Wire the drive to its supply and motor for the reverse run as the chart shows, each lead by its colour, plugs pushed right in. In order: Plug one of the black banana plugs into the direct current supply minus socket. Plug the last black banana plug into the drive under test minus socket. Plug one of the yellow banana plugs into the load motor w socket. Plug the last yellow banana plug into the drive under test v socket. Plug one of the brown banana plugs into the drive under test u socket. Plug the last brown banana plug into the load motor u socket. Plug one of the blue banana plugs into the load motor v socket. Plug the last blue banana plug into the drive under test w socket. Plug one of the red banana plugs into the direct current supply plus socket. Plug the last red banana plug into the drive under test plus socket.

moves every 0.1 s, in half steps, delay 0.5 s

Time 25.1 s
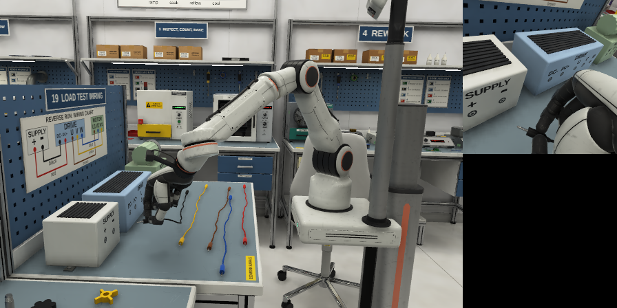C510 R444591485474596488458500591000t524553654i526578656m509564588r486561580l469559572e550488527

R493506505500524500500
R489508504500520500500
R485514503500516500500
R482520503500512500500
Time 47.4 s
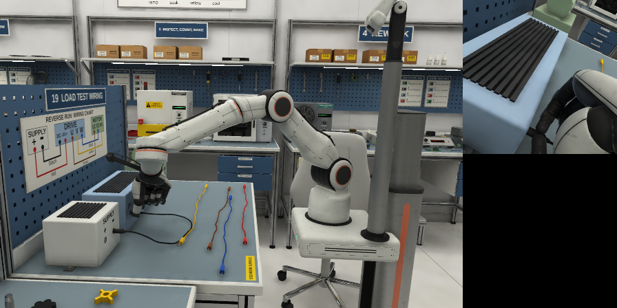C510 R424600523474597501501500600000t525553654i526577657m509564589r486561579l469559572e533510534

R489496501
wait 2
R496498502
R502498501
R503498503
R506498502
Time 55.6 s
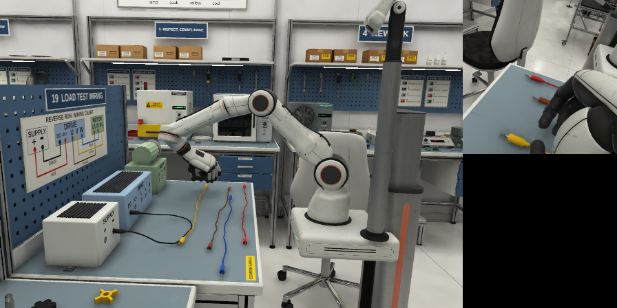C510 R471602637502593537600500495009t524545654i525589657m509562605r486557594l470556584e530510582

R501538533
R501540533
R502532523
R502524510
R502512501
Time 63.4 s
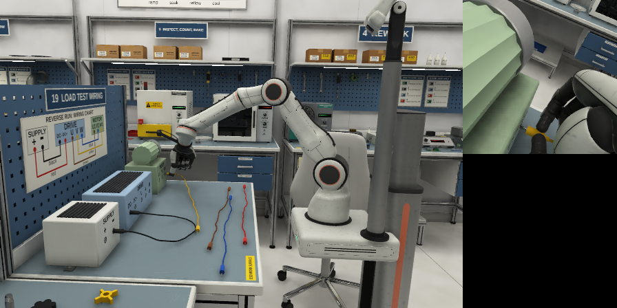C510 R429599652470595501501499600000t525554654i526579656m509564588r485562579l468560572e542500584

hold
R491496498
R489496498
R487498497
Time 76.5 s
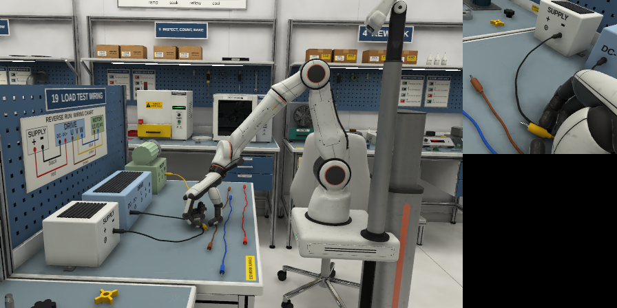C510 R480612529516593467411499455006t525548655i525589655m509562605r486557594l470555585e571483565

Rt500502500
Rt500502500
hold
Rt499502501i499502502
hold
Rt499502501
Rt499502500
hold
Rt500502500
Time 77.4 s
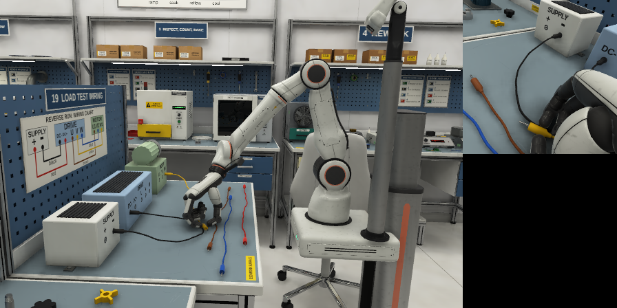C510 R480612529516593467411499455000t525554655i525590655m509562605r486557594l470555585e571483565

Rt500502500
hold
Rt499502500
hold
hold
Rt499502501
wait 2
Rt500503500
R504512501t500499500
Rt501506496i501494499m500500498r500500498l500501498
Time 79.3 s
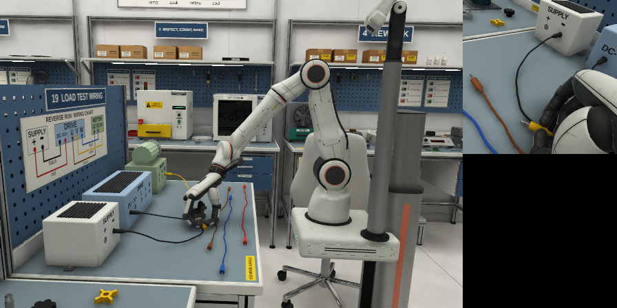C510 R480612529516593467411499455000t526562653i526588654m509562600r486557589l470556580e571483565

R496422507500508497500t501509495i501491497m500500496r499501496l500501497
R490428515502520494500t502512493i502489495m500501496r500501497l500501497
R482448521504530493500t502514492i502487494r500502498l500501498
R479474524505534491500t502516490i503484492m500502498l500501499
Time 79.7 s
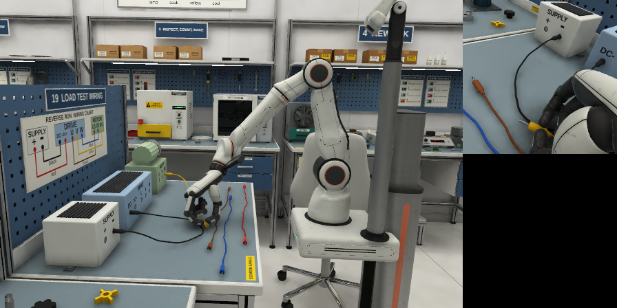C510 R480607529516593467411500455000t526562653i526587655m509562595r486558584l470557576e575483565

R481492526505536491500t503519488i504482491r499502499
R479498527505536491500t503521487i504480490r499502499
R479498527505536491500
R479498527505536491500t503522486i503479489
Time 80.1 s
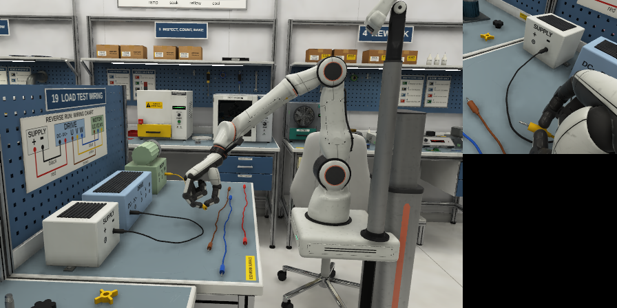C510 R478593532514593466405503468000t525561654i525587655m509563590r486559580l469559573e587481564

R479498527504538493500
R479500527502538494500
R479500527502538494500
R479500527502538494500
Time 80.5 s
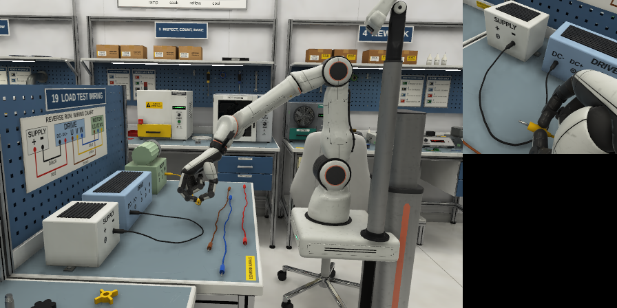C510 R473592537512592464401511495000t525562654i526587655m509564589r485561579l469559572e589481564

R479500527502536494500
R479498527503536497500
R481498526504538498500
R481500526504540498500
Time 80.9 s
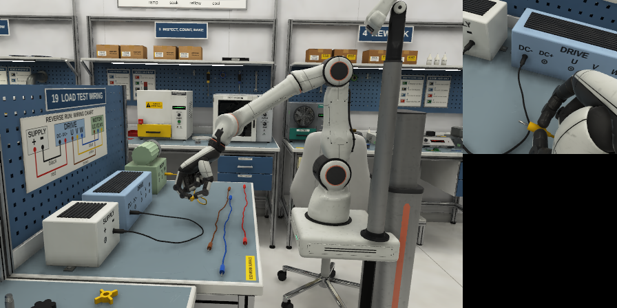C510 R468592543506592461404517523000t526562654i527587656m509564589r485561579l469559572e589481564

R479500527504538501500
R478500526506538502500
R481498526506538502500
R482498524507538504500
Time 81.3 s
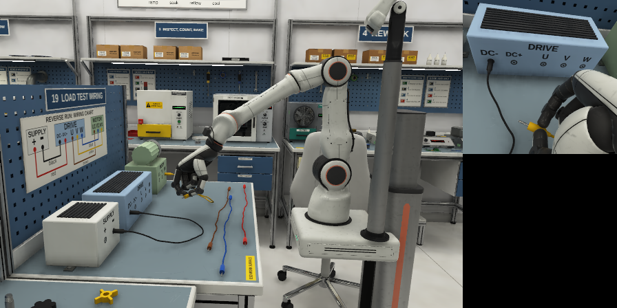C510 R464591548499592461415520549000t526562654i527587656m509564589r485561579l469559572e588481564

R480498523507538504500
R478500523510538503500
R479500524510538503500
R479498521510538503500
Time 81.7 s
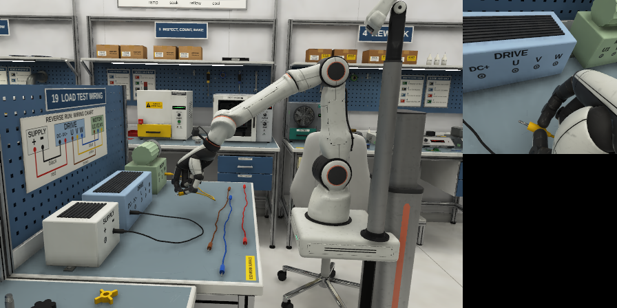C510 R458591554487593464433518572000t526562654i527587656m509564589r485561579l469559572e585481563

R480498520511536502500
R482500518511534502500
R482502518510532501500
R483502517508530499500
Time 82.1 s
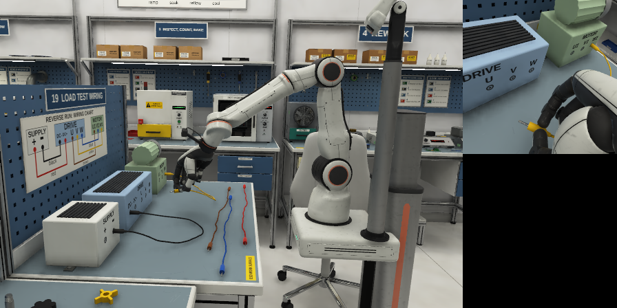C510 R453591560476594475456513589000t526562654i527587656m509564589r485561579l469559572e579482562

R481504516507526501500
R481508513507520501500
R478514510506516500500
R474520509504514498500
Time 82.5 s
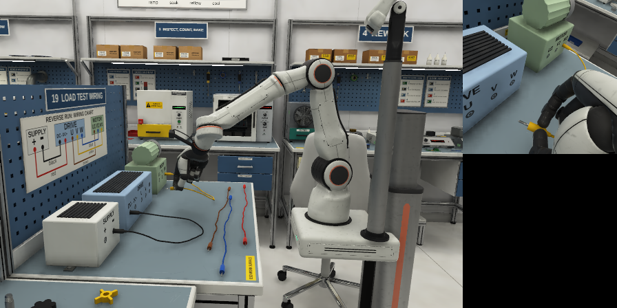C510 R449591565470595488480506598000t526562654i527587656m509564589r485561579l469559572e570484559

R474522506503510500500
R478522505
R482518503502502501500
R485516503t503520488i502481490
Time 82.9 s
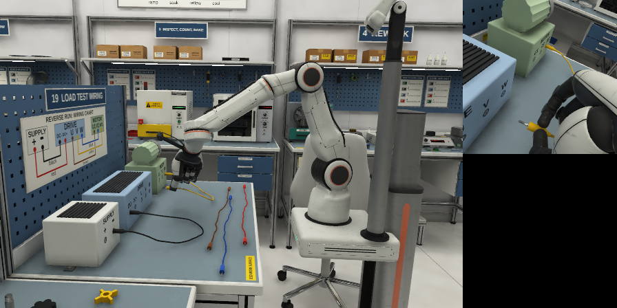C510 R444593568469595498497501600000t526562654i527587656m509564589r485561579l469559572e560487557

R490510502t502516490i501484492m500500499r500501498l500501499
R499504502t502512493i501489495m500501498l500501498
Rt502509495i501491497l500501499
Rm501500500r500501500l501500500
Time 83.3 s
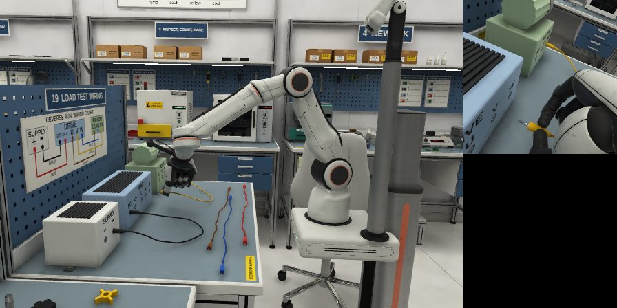C510 R438598569470595501502500600000t526562654i527587656m509564589r485561579l469559572e552491555

Ri501491496m500499501r500500501l501499501
R497498500
R489498498
R483498496499498502500
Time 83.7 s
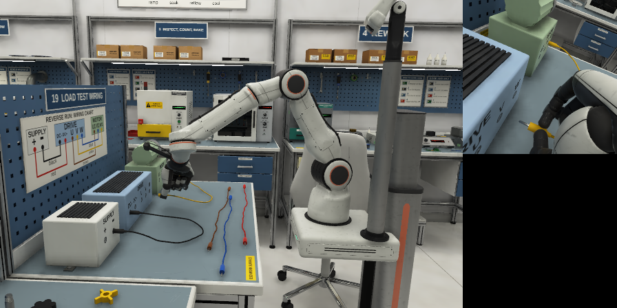C510 R437600569469595501502499600000t525561654i525587656m509565587r486561578l468560571e550492555

R480498496
R481498497
R483496496500498503500
R484496497
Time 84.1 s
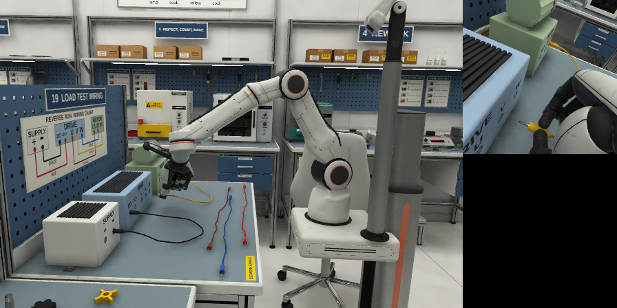C510 R435600569469595501502499600000t525561654i525587656m509564588r486561579l468560571e549493554

R489498498
R493500502
R496498502
R496496502
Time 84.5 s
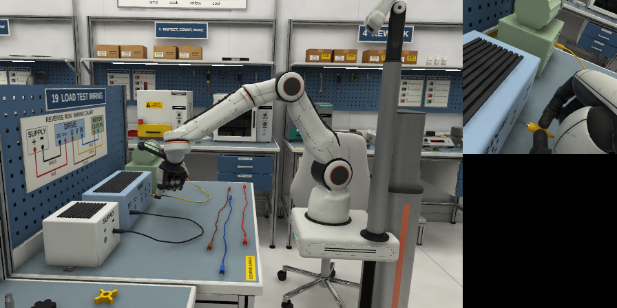C510 R431600568469595500501500600000t525561654i525587656m509564588r486561579l468559571e546495554

hold
hold
hold
R497500500
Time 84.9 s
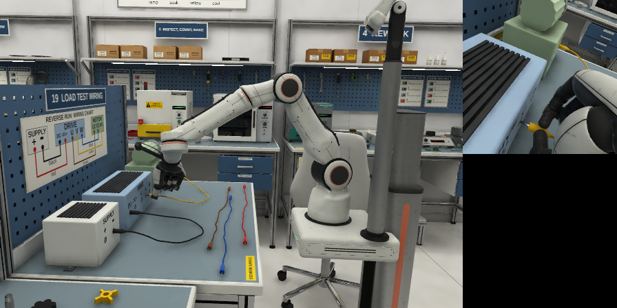C510 R428600567468595500501500600000t525561654i525587656m509564588r486561579l468559571e545496554

R494500500t502511494i502490495m500500501l501500501
R492498501t502513492i502488494
R492498501t503515491i503485493
R492500501t503517489i503483491
R494498500t504520488i504481490
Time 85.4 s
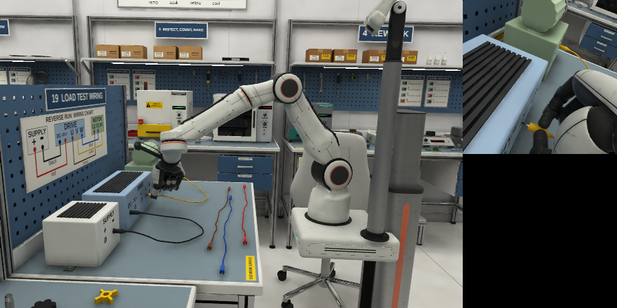C510 R428600567468595500501500600000t525561654i525587656m509564588r486561579l468559571e544496554

R494498500t504522486i504479488
R494498500
R492498501t505522486
hold
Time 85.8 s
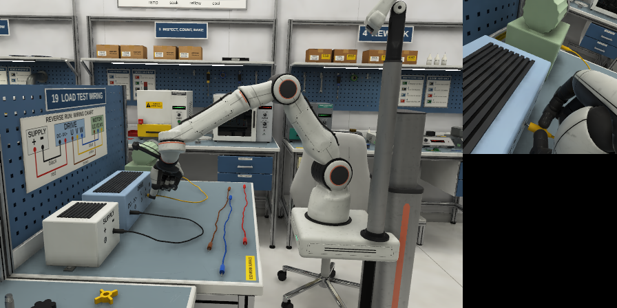C510 R426600567468595501501500600000t525562654i525587656m509564589r486561579l469560572e543497553

R490498499
R489498501
R487498500
R487496500
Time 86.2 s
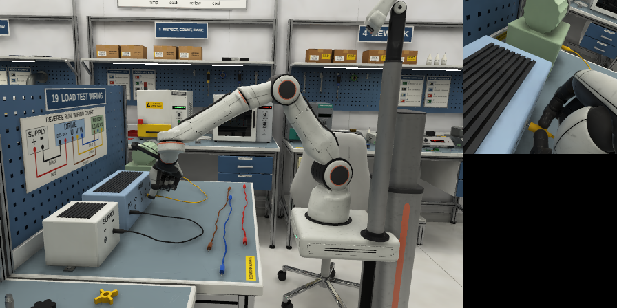C510 R426600567468595501501500600000t524562654i525587656m509564589r486561579l469560572e542497553

R490498499
R490498499
R489498501
R487498500
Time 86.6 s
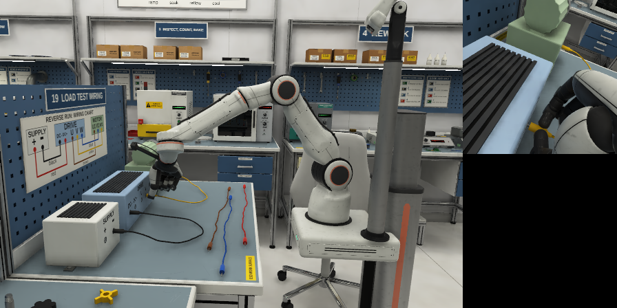C510 R425600567468595501501500600000t524562654i525587656m509564589r486561579l469560572e542498553

hold
hold
R494498500
R502498501
R504498501
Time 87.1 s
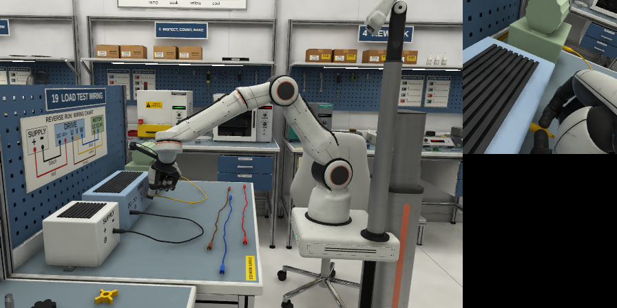C510 R424600567468595501502500600000t524562654i525587656m509564589r486561579l469560572e541498553

Rt504522486
hold
Rt503519489i503482491m500500499
R502498501t503515492i503486494m500501498r499501498l500501498
R500498500t502510494i502490496
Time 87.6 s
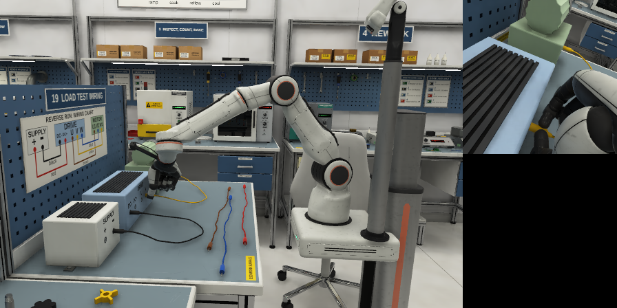C510 R425600567467595501501500600000t524562654i525587656m509564589r486561579l469560572e542497553

Rl500500499
Rt502511493i502489495m500499501r500500501l501499501
Rt502513492i502487494
Rt503516491i503485493
Rt502513493i502487494
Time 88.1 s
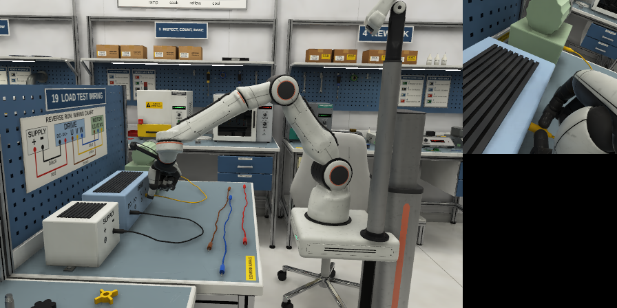C510 R425600567468595500501500600000t524562654i525587656m509565587r485562578l468560571e542497553

Rt501504498i501496499l500501500
R499498502t500499500i500501500r500500499l500500499
Rt500498500
Rt500498500i500502500
Rt500497500i499502500
Rt500492500i499506500m500499502r500499502l501499502
Rt500487500i499506500m500499508r500499505l501497507
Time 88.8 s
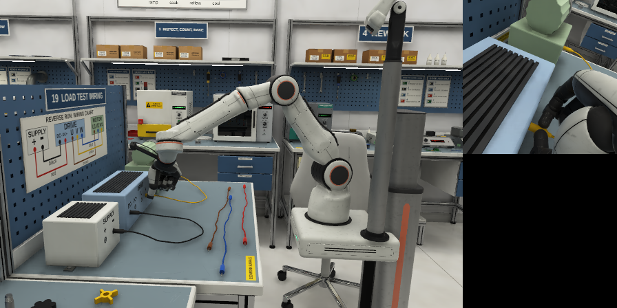C510 R425600567468595501501500600000t524561654i525588656m509564588r485562579l468560571e542498553

Ri499503500m500499508r500497510l501498505
Rt500493500i500499500m500500508r500498506l501498508
Ri500497500m500500508r500499503l501499504
Ri500496500m500499508r500500503
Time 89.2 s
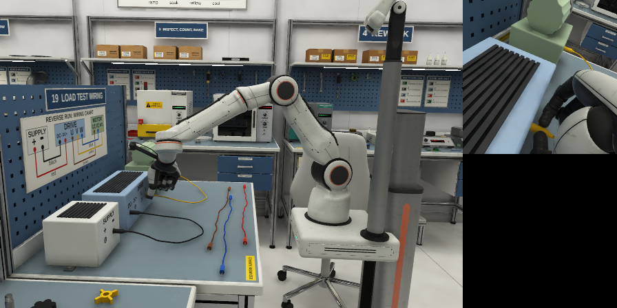C510 R424600567468595500501500600000t524557654i525591656m509564588r486561579l468559571e542498553

Ri500496500m500499506l501500502
Ri500496500m500500503r500500503l501500502
Rr500500503l501500502
Ri500498500m500500501r500500503l500500503
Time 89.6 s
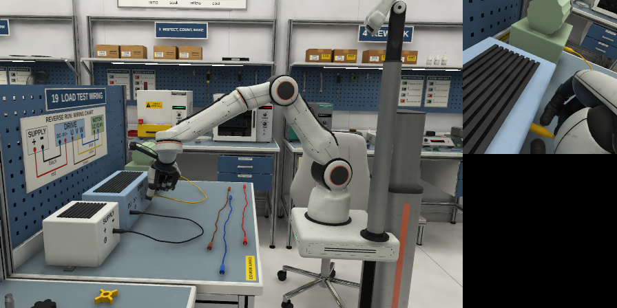C510 R424600567468595500501500600011t524546654i524593656m509563599r486558587l469556580e542498553

hold
Ri500498500r500499502
R503498503l501500501
Rr500499501
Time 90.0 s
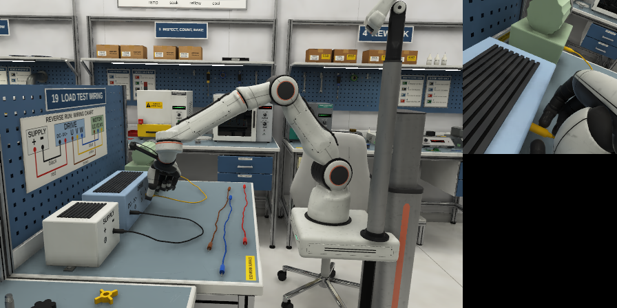C510 R424600567468595500501500600009t524546654i525589657m509562605r486558590l470556582e542498553

hold
hold
R513476500i500498499
R530454499
R558446497i500499500
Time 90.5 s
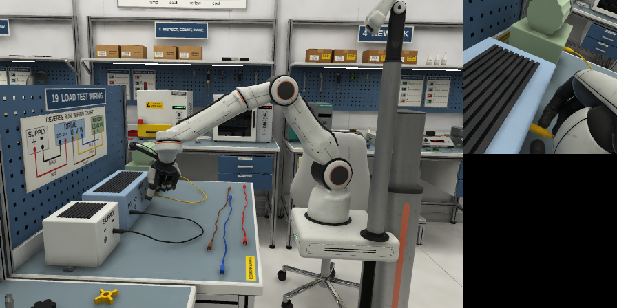C510 R424600568468595500501500600008t524546654i525588657m509561605r486557593l470556584e542498553

R580456492501496498500i500501500
R578470477501482498500
R567484462500470497500
R556494456500466497500
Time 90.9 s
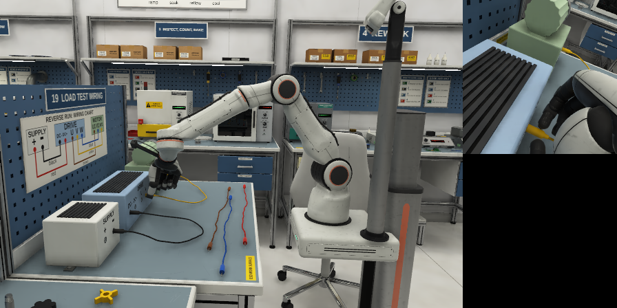C510 R427595567468595500501500600007t524546654i525587656m509561605r486557594l470556585e546495554

R549498452500464497500
R544500451498464499500
R543500453497464497500
R543498453498464496500
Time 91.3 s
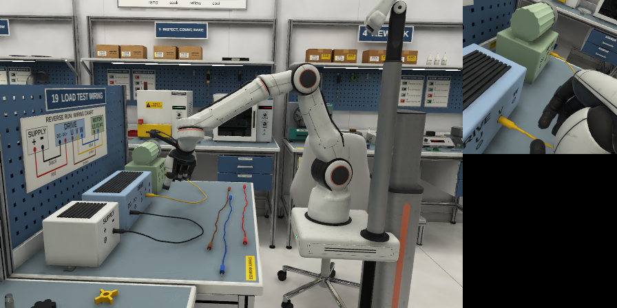C510 R443588562468595497488499599008t524546654i525588656m509562605r486557594l470556585e563486556

R543500453500464497500
R543500453498464499500
R542500451498464499500
R540500453498464499500
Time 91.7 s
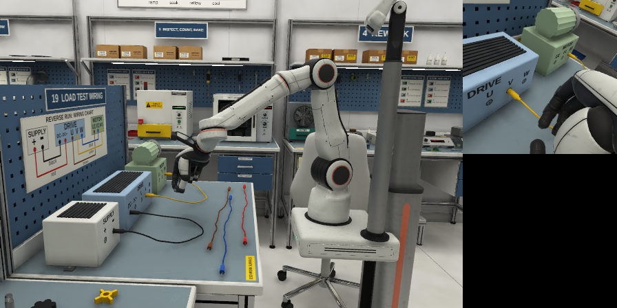C510 R453588551471595489461499592008t524546654i525588656m509562605r486557594l470556585e576482559

R540500453498462499500
R540500453498462499500
R542500451497464497500
R540500450497464497500
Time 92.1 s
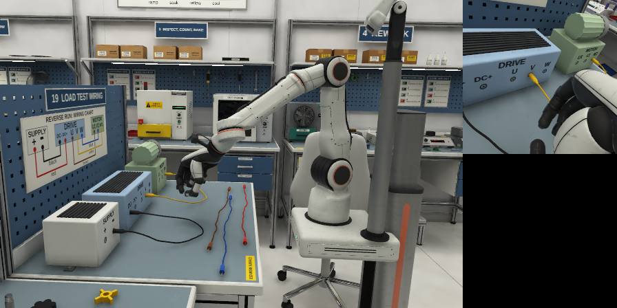C510 R462589539476595482438499578008t524546654i525588656m509562605r486557594l470556585e587481562

R540500450498462499500
R540500453498464499500
R536500455498466499500
R532500459498468499500
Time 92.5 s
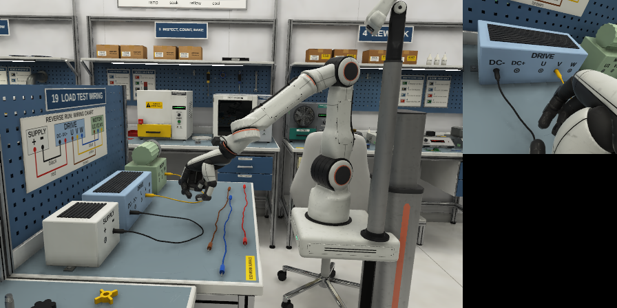C510 R472589528482596476419499558008t524546654i525588656m509562605r486557594l470556585e596481566

R528500464498474499500
R525500468497478497500
R519502474497480497500
R516512482498484499500
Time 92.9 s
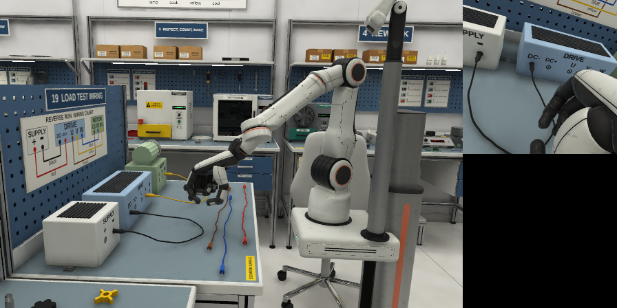C510 R481589517489596473406499534008t524546654i525588656m509562605r486557594l470556585e602481569

R512520486498490499500
R508524491498494499500
R503522497
R502514501
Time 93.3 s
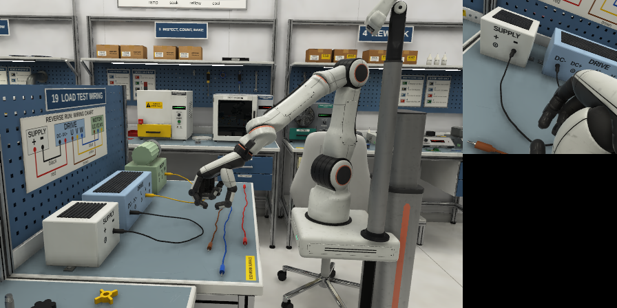C510 R487589510494596472401499517008t524546654i525588656m509562605r486557594l470556585e604482570

hold
R502500501500500500500
hold
R500502497
